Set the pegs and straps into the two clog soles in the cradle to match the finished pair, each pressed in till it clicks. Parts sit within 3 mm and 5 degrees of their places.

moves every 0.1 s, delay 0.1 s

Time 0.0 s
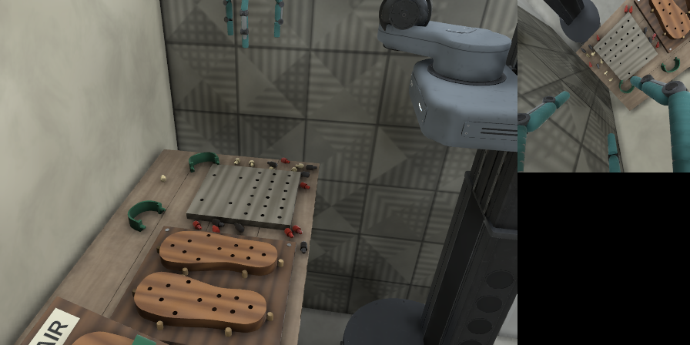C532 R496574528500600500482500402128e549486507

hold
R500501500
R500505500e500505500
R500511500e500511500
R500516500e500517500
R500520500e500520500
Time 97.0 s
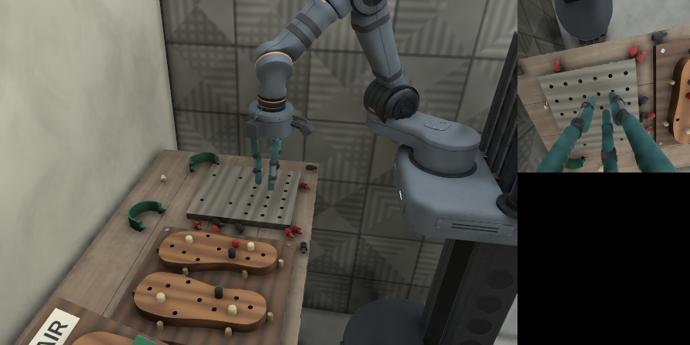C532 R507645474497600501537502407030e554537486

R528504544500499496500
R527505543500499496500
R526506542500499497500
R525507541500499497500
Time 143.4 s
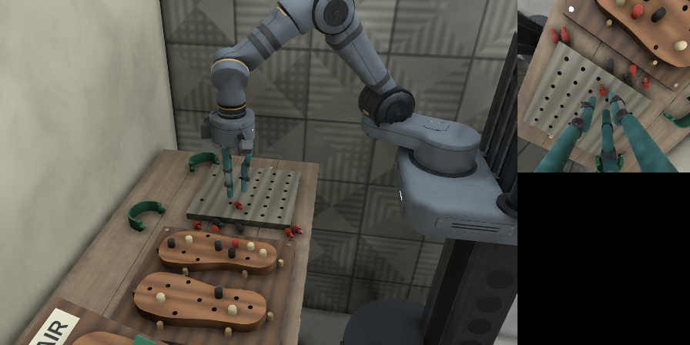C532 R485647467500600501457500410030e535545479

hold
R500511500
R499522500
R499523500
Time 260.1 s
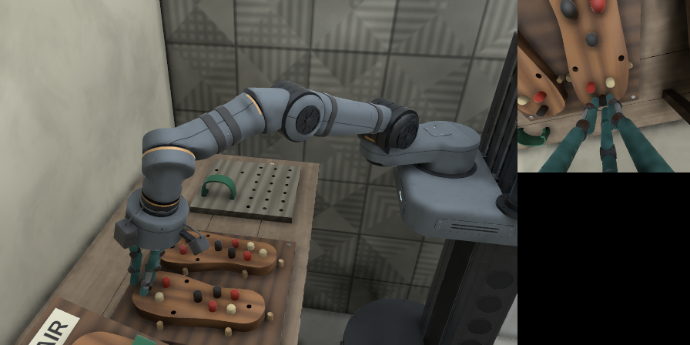C532 R444652395471596505531514406019e515577423

hold
hold
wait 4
R501501499
hold
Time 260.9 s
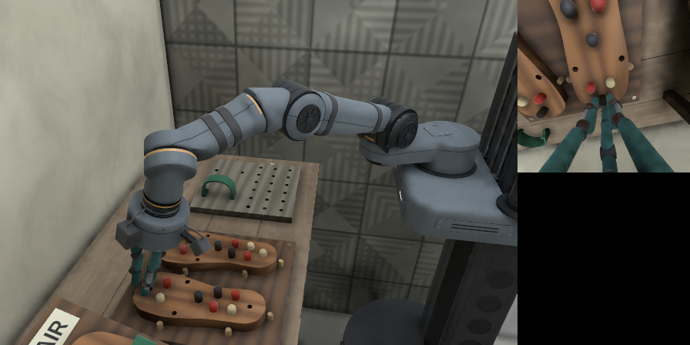C532 R444652395471596505531514406019e515577423

hold
R501501499500500500510
R500499500500500500509
R500491500
R499482502
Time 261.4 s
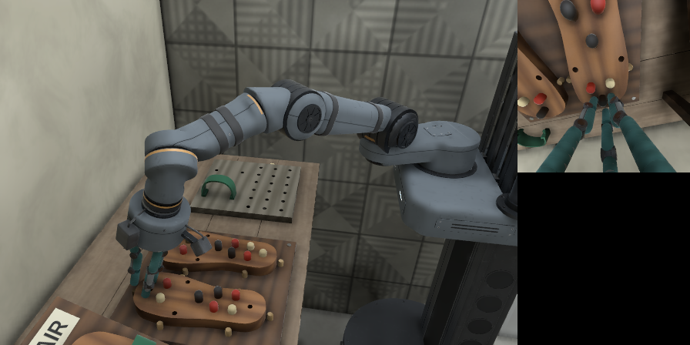C532 R445652394471596505531514406028e515577423

R498478511499501500500
R496480523499502499500
R493488538498504498500
R492497549497505498500
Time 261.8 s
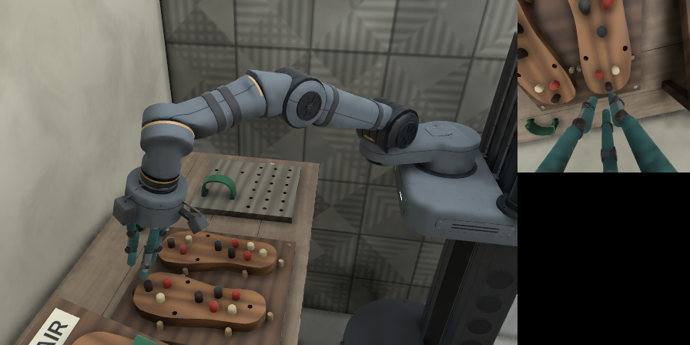C532 R443643401472596504529513405028e515572426

R491500555497505498500
R491500555497505498500
R491500554497505498500
R491501554497505498500
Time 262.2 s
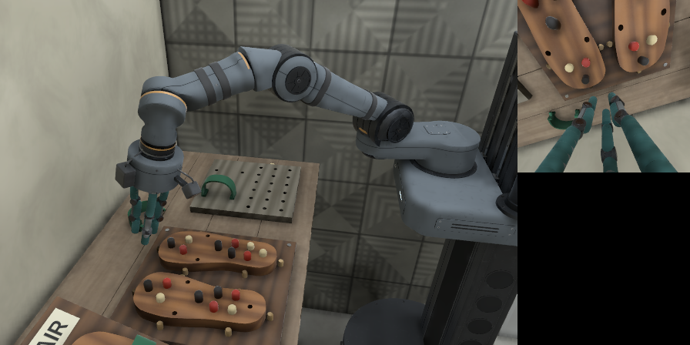C532 R440643424475597502522508403028e513567442

R491501554497506498500
R491502553498505498500
R491506550498504499500
R492510549498504499500
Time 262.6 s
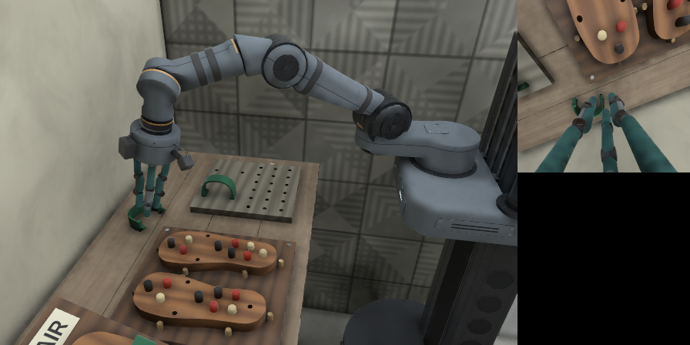C532 R436644447478597500515503401028e510566458

R493512545498503499500
R493513540499503499500
R494511529
R496509519500501500500
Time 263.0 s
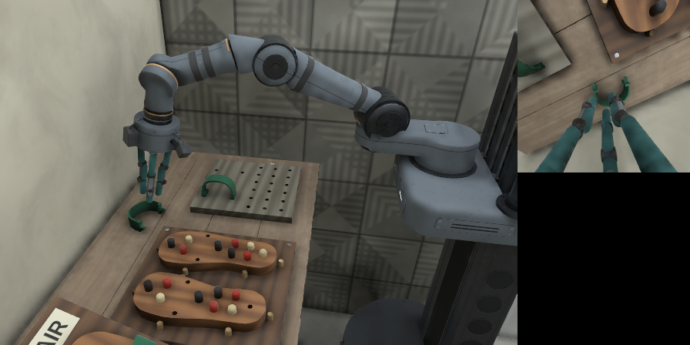C532 R433649466479598498510501401028e507570470

R498505510
hold
hold
R500499499
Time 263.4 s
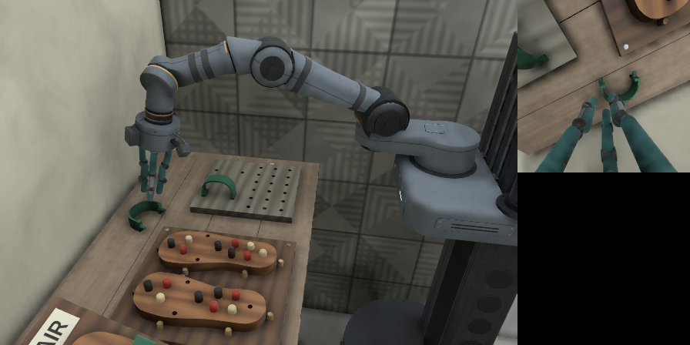C532 R433651470479598498510500400028e506571473

hold
hold
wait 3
R499500500
hold
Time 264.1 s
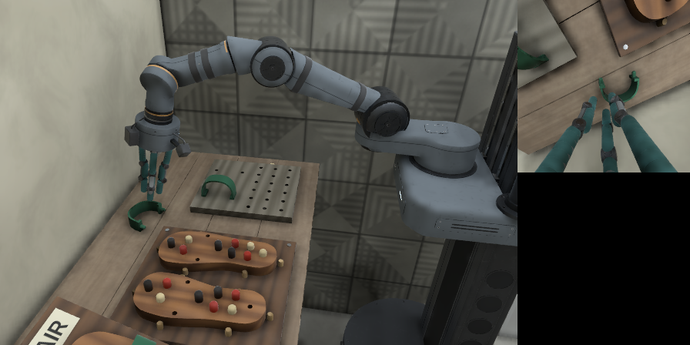C532 R433651470479598498510501400028e507571473

hold
hold
R497511500500499499500
R494521500
R493523499500499500500
